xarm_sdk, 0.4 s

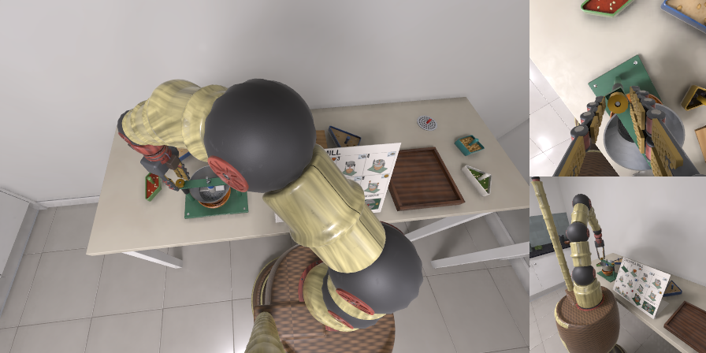R 394 465 182, 0 0 -100, 91 -41 0, 36. Camera 39 194 873, 46 -3 -89, -5 -100 0
arm.set_servo_cartesian([393.7, 465.0, 182.2, 180.0, -0.2, 65.8])
arm.set_gripper_position(231)

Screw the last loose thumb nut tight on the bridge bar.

arm.set_servo_cartesian([393.7, 464.7, 187.7, 179.8, -0.1, 65.9])
arm.set_gripper_position(224)
